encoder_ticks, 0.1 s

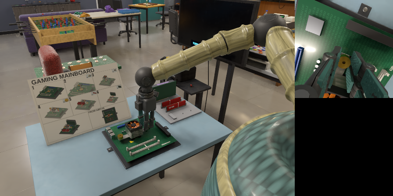R joints 115 35 56 108 -75 -67 -31, 705 -112 66, 0 0 -100, -100 -10 0, 21. Torso joints 601. Base. Camera 15 281 651, 75 -44 -49, -51 -86 -1
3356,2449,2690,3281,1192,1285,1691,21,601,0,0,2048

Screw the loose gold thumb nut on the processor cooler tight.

3356,2447,2690,3280,1193,1285,1696,31,601,0,0,2048
